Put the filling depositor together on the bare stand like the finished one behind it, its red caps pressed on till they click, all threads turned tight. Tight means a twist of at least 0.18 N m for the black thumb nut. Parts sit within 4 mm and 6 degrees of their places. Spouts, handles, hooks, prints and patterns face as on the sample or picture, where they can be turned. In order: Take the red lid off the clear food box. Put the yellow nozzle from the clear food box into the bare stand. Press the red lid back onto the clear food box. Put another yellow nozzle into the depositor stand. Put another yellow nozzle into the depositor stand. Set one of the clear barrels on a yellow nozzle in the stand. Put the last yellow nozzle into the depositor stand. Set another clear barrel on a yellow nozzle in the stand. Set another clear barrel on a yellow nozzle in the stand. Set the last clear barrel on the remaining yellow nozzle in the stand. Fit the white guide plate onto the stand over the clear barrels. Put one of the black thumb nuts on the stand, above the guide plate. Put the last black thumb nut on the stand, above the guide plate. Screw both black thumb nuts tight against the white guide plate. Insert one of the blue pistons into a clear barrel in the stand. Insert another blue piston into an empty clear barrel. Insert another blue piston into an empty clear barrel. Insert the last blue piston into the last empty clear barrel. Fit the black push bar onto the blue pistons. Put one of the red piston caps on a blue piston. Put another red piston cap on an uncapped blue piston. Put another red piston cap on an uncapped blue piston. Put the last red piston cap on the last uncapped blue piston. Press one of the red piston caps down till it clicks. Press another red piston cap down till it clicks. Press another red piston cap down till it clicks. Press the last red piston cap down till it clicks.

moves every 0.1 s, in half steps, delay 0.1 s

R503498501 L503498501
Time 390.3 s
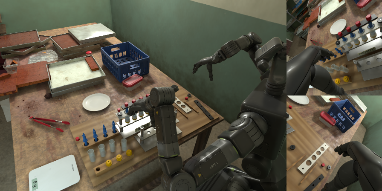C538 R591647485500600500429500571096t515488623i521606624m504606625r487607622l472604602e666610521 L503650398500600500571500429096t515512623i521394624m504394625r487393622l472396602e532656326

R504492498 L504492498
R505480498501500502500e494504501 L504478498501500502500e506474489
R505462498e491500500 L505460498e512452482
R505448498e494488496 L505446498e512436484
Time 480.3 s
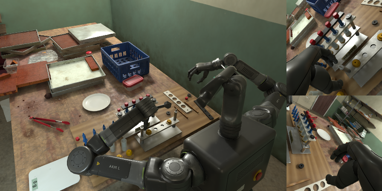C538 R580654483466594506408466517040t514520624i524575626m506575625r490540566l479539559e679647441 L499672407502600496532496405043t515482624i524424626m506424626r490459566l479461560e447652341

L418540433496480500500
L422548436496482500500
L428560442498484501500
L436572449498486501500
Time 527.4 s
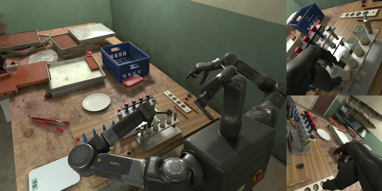C538 R580654483466594506408466517065t515493624i518602625m505544587r490540566l479539559e679647441 L509683420502600503499503400026t515474624i524432625m507434625r490459562l479460556e448651345

Rm501499494
Rm500500496
hold
R496504502499496498500t500510502i500496501
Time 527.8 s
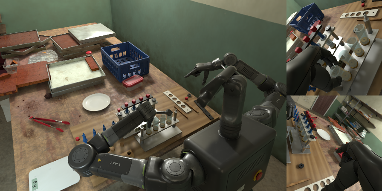C538 R580654483466594506408466517071t515488623i515605624m506543576r490540566l479539559e679647441 L509683420502600503499503400026t515474624i524432625m507434625r490459562l479460556e448651345

R488522516499484492500t500515501i500491501 Lt500499500i500501500m500501500
R478542529499472487500t501515499i500488501 Lt500501500i500499500m500499500
R472560536500468485500t500512492i500491499 Lt500502500i500498500m500498500
R473570538500468485500t500512485i499490491e432526545 Lt500502500i500497500m500497500
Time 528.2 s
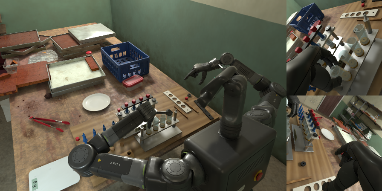C538 R578658486470595502405470508052t515502624i515594626m506544574r490540566l479539559e673650446 L509683420502600503500503400027t515475624i524432625m507433625r490459562l479460556e448651345

R475574537502468484500t500507488i500489484 Lt500503500i500497500m500497500
R475576537503466483500t500503493i500496492 Lt500504500i500497500m500494500r500500501l500500501
R472580536503466483500i500497493 Li500497500r500500502l500500502
R472584536504468485500t498501499i500499497
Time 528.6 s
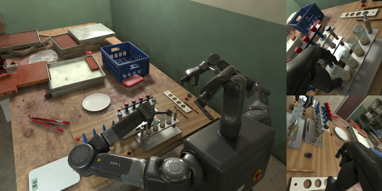C538 R573674494481598497403480485034t515513610i515581613m506544574r490540566l479539559e660656454 L509683420502600503499503400034t515478624i524428625m507429625r490459562l479460556e448651345

R472588536506468484500t500500499 Lr500500502
R474590535506468484500 Lr500500502l500500501
R475592533507468486500t501500500 Lt500501500
R477594532508470488500 L499490498
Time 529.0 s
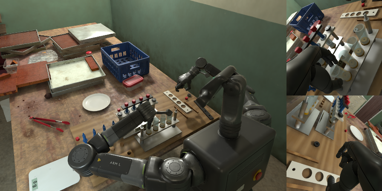C538 R568692502492600496407491463033t515514609i515580610m506544574r490540566l479539559e643661459 L509683420502600503499503400039t515480624i524426625m507426625r490459565l478460558e448651345

R481594526507476490500e425510509 L498464496l501501501
R488580516506484493500e443510504 L489440494503502501500r500501501
R494546507 L463424486507506501500
R498514501504498498500 L436426478511508500500
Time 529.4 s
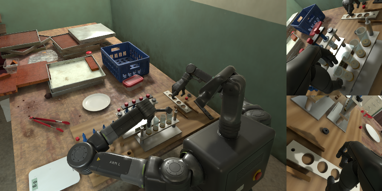C538 R564710507499600499415499448033t515514609i515580610m506544574r490540566l479539559e628663461 L509677420502600503499503400040t515480624i524426625m507426625r490460566l479461560e448648345

L417434471513510499500
L410442470515512500500
L407448469515514500500
L406452470517514499500
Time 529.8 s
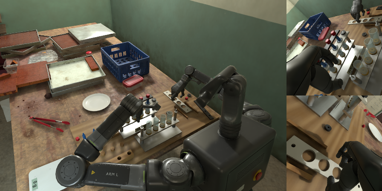C538 R564712508500600500415500447033t515514609i515580610m506544574r490540566l479539559e627664461 L494664416502599511493512401040t515480624i524426625m507426625r490460566l479461560e445645327

L404456470517514499500
L404460470517514499500
L403466468514514498500
L402474467514514498500
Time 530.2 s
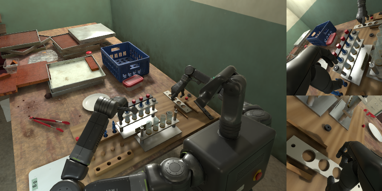C538 R564712508500600500415500447033t515514609i515580610m506544574r490540566l479539559e627664461 L475655410505597523483523404040t515480624i524426625m507426625r490460566l479461560e446644308

L403492468516514497500
L416506474514512498500
L452508484509508500500
L486502493
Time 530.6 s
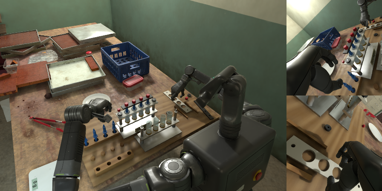C538 R564712508500600500415500447033t515514609i515580610m506544574r490540566l479539559e627664461 L456653405509594532475533409040t515480624i524426625m507426625r490460566l479461560e449645297

L502498499
hold
hold
hold
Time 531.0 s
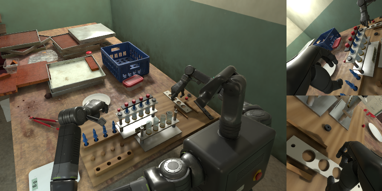C538 R564712508500600500415500447033t515514609i515580610m506544574r490540566l479539559e627664461 L453653404509594533474534410040t515480624i524426625m507426625r490460566l479461560e450645296

L504498498
L506498499
hold
hold
L502498499
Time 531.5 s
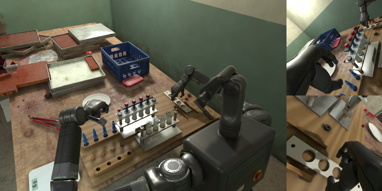C538 R564712508500600500415500447033t515514609i515580610m506544574r490540566l479539559e627664461 L454654404509594533474534410040t515480624i524426625m507426625r490460566l479461560e450645296

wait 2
R504508498
R504520498
R504526498498502501500
R502522499
R502518499
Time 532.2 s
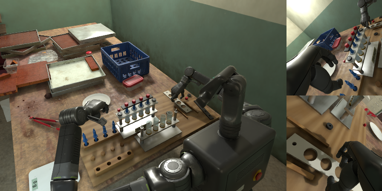C538 R564716507500600500415500447033t515514609i515580610m506544574r490540566l479539559e627665461 L454654404509594533474534410040t515480624i524426625m507426625r490460566l479461560e450645296

R502514499t500501498i500499498
R502508499t501505497i501495497
R502504499i501495498
R502502499i500500499
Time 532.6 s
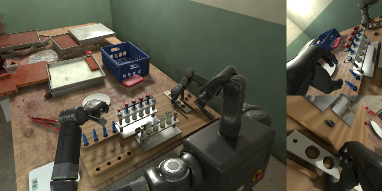C538 R564719508500600499415499448030t516516607i516579608m506544574r490540566l479539559e626667461 L454654404509594533474534410040t515480624i524426625m507426625r490460566l479461560e450645296

R501502497t500501500i500498500
R501502497t500504500i501494499m500500497r500500497l500501498
Rt500506499i501491498l501500497
Rm500500497r500500497l501501497
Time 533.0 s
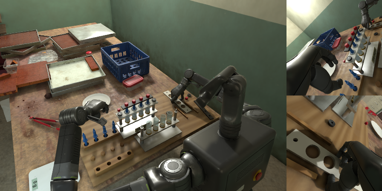C538 R564719507500600499415499448029t516517607i516578608m506544573r490540565l478539559e626667460 L454654404509594533474534410040t515480624i524426625m507426625r490460566l479461560e450645296

Rt500509498i501491498m500500497r500500497l501501498
Rm500500497r500500497l500500498
R502492499m500500497r500500497l500500498
R502462499m500500497r500500497l500500498
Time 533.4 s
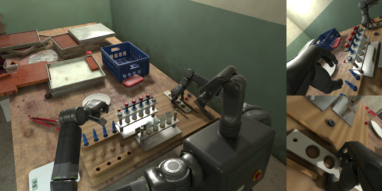C538 R564720508500600499415499448028t516518607i516577607m506544569r490540561l479540555e626667460 L454654404509594533474534410040t515480624i524426625m507426625r490460566l479461560e450645296

R500426496
R497394488500506500500m500500497r500501498l500501498
R491384474500514500500e537462505
R481388458500524500500m500501497r500501498l500501498e547468503
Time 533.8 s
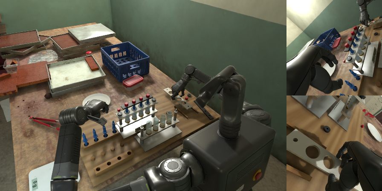C538 R564705506500600500413500450027t516518607i516577608m506544565r490540558l479541553e631661462 L454654404509594533474534410040t515480624i524426625m507426625r490460566l479461560e450645296

R473398444500532500500e549474498 Le500496500
R466414434500538500500
R464426428499540503500r499502499
R464444424498542501500
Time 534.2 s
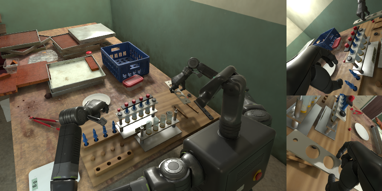C538 R559688497500600500406500467028t516518607i516577608m506545563r490541557l478541551e638658461 L454653404509594533474534410040t515480624i524426625m507426625r490460566l479461560e450644295

R465454426498542501500
R463460427498542501500
R464466428499542503500
R463470427498542501500
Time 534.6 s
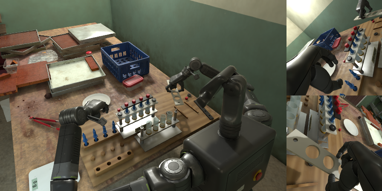C538 R551678483500600500400500495028t516518607i516577608m506545563r490543556l478541551e643656460 L454654404509594533474534410040t515480624i524426625m507426625r490460566l479461560e450644296

R466476428498542501500
R465480426498542501500e475482509
R466482428500542500500
R463484427500542500500
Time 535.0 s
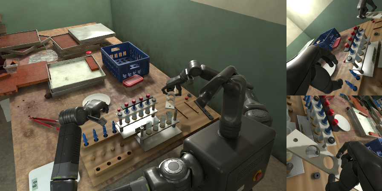C538 R544674468500600500403500524028t516518607i516577608m506545563r490543556l478541551e641653461 L454654404509594533474534410040t515480624i524426625m507426625r490460566l479461560e450644296

R463488427500542500500
R463492427498542501500
R466496428498542501500
R466498428500542500500
